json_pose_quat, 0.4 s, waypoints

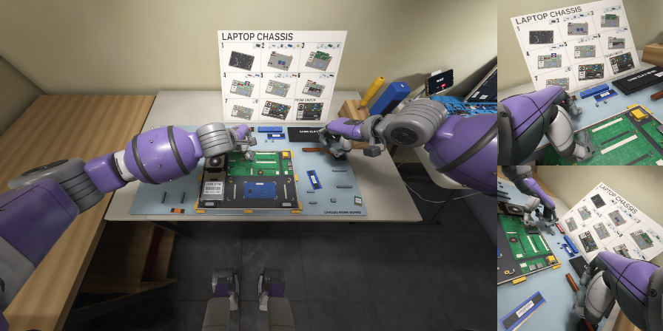R 470 -250 83, 0 0 -100, 87 49 0, 5, tips 17 33 106, 18 62 108, 7 43 74, -10 40 66. L 506 -8 36, 1 -36 -93, -100 2 -2, 20, tips 17 -22 106, 17 -71 107, 6 -44 74, -10 -41 66. Base. Head 0 60. Camera 161 0 511, 50 0 -87, 0 -100 0
{"right": {"position": [0.470, -0.250, 0.083], "rotation": [0.001, 0.503, 0.864, 0.000], "gripper": 0.005, "thumb": [0.017, 0.033, 0.106], "index": [0.018, 0.062, 0.108], "middle": [0.007, 0.043, 0.074], "ring": [-0.010, 0.040, 0.066]}, "left": {"position": [0.506, -0.008, 0.036], "rotation": [0.126, 0.688, -0.702, 0.137], "gripper": 0.020, "thumb": [0.017, -0.022, 0.106], "index": [0.017, -0.071, 0.107], "middle": [0.006, -0.044, 0.074], "ring": [-0.010, -0.041, 0.066]}, "base": [0.000, 0.000, 0.000], "head": [-0.001, 1.048]}

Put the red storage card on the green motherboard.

{"right": {"gripper": 0.004, "index": [0.018, 0.061, 0.108], "middle": [0.006, 0.043, 0.074]}, "left": {"position": [0.578, 0.009, 0.043], "rotation": [0.055, 0.703, -0.707, 0.054], "gripper": 0.013, "thumb": [0.017, -0.029, 0.104], "index": [0.018, -0.060, 0.105], "middle": [0.006, -0.044, 0.072], "ring": [-0.010, -0.041, 0.064]}, "head": [-0.002, 1.047]}
